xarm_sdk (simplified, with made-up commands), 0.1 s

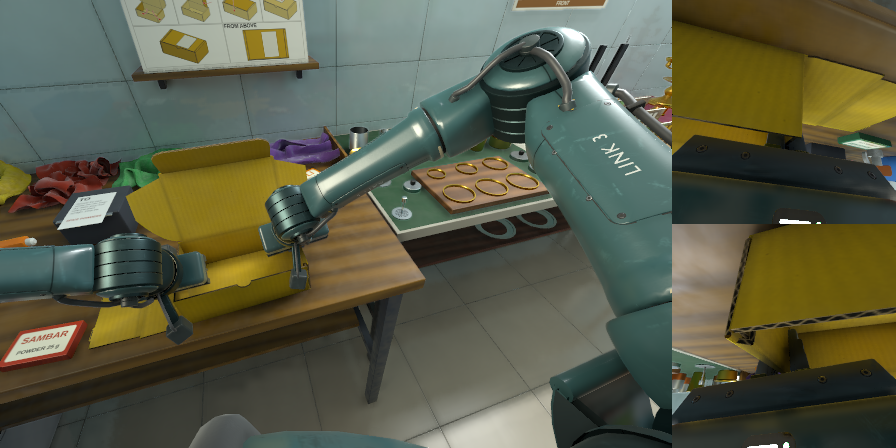R 538 -87 30, 57 -7 -82, -2 100 -10, 14. L 507 124 27, 58 1 -82, -1 100 1, 2. Base. Camera 108 -28 439, 72 -25 -64, -33 -95 0
right.set_servo_cartesian([537.9, -87.2, 30.2, -173.3, 34.4, -175.0])
right.set_gripper_position(106)
left.set_servo_cartesian([507.4, 123.7, 27.3, 179.5, 35.3, -179.6])
left.set_gripper_position(17)
base.move(0.0, 0.0, 0.0)

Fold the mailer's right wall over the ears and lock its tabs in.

right.set_servo_cartesian([539.2, -89.6, 16.2, -172.9, 34.3, -175.2])
right.set_gripper_position(94)
left.set_servo_cartesian([507.4, 124.7, 26.5, 179.4, 35.0, -179.9])
left.set_gripper_position(0)
base.move(0.1, 0.0, 0.0)
